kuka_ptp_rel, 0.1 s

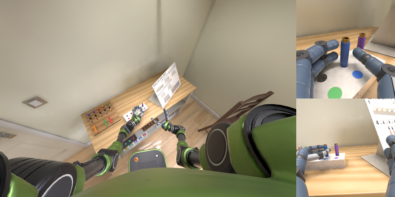R joints 27 -4 51 94 -102 -52, 444 -162 107, 85 45 26, 47 -88 0, 126, tips 0 -75 146, 12 74 147, -12 74 147. L joints -14 4 45 125 -57 -54, 561 12 67, 95 -30 2, -30 -95 -2, 23, tips 0 21 145, 12 -20 146, -12 -20 146. Torso joints 747. Base. Camera 102 -11 940, 54 -8 -84, -15 -99 0

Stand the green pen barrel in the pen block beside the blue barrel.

R: PTP_REL {A1 0.01, A2 -0.04, A3 0.06, A4 0.00, A5 -0.01, A6 0.01}
L: PTP_REL {A1 0.36, A2 -1.78, A3 4.32, A4 -1.83, A5 1.15, A6 2.78}
L: GRIP(25.4)
L: SET_index({index_x 0.0, index_y -1.0, index_z 0.1})
